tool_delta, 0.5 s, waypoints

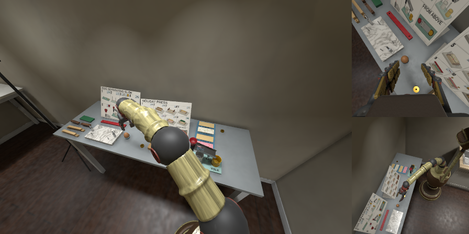R -349 625 600, -28 90 33, 77 0 64, 67. Camera 807, 0 67 74, 100 0 0

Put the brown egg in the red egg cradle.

R511471589502503497500
